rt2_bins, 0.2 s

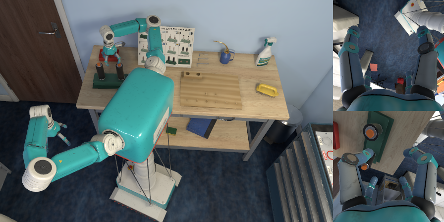R 374 -335 303, 1 0 -100, 0 100 0, 79, tips 0 -47 123, 46 0 123, 0 46 123, -46 0 123. L 291 307 391, 0 1 -100, 1 -100 -1, 126, tips 0 73 123, 73 0 123, 0 -73 123, -73 0 123. Base. Camera -418 675 1552, 21 -53 -83, -91 -40 3

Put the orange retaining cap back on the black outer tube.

0 119 129 128 128 128 128 94 128 128 128 128 128 128 128 128 128 128 128 128 128 128 128 128 128 128 0 128 128 128 128 128 128 128 128 128 128 128 128 128 128 128
